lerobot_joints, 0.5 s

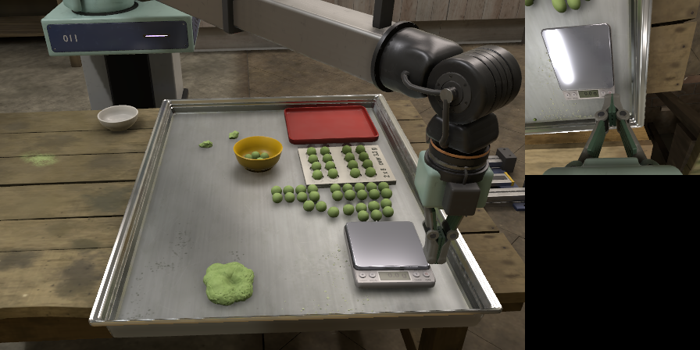R joints -35 89 277 277 1 -90 -141, 878 577 59, -2 0 -100, 7 100 0, 0. Torso joints 253. Camera 1376 340 494, -85 3 -53, 4 100 -2
{"j1.pos": -34.7, "j2.pos": 89.1, "j3.pos": 277.1, "j4.pos": 277.0, "j5.pos": 0.6, "j6.pos": -90.2, "j7.pos": -141.0, "grip.pos": 0, "t1.pos": 253.5}

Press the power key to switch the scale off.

{"j1.pos": -34.6, "j2.pos": 88.2, "j3.pos": 278.8, "j4.pos": 278.7, "j5.pos": 0.0, "j6.pos": -88.1, "j7.pos": -142.9, "grip.pos": 0, "t1.pos": 253.5}
